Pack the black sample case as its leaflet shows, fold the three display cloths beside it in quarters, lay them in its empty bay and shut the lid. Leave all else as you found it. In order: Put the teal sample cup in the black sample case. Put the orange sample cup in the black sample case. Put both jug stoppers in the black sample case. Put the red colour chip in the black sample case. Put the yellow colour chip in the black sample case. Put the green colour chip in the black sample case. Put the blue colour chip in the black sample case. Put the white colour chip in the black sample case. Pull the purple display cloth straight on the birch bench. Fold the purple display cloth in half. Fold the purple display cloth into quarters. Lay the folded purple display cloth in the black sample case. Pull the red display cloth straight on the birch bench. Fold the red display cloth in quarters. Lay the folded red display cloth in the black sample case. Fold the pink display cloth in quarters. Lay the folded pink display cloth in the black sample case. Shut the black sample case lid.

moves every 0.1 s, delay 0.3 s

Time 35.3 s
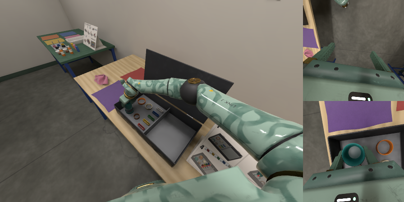C548 R460632363468591527564500577058e538562314 L348514257500600500423500437110e409493272 E488548

R501505500
R500505500
R500505501
R500505501
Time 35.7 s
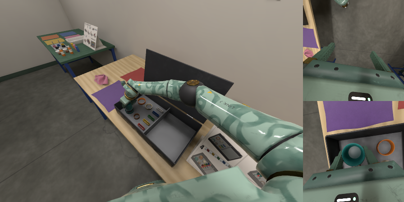C548 R460635363468591527564500577058e537563313 L348514257500600500423500437110e409493272 E488548

R501504500
R501504499
R500505499
R500505500
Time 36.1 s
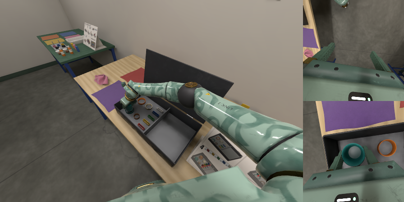C548 R460637363468591527564500577058e536565313 L348514257500600500423500437110e409493272 E488548

R500504500
R500504500
R500504499
R500505499
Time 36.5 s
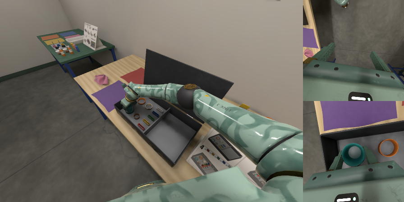C548 R460639363468591527564500577058e536566312 L348514257500600500423500437110e409493272 E488548

R501505500
R501505500
R500504499
R500504499
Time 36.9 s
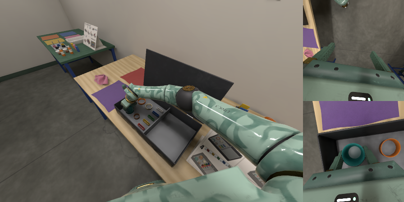C548 R460642363468591527564500577058e535567311 L348514257500600500423500437110e409493272 E488548

R500499499
hold
hold
hold
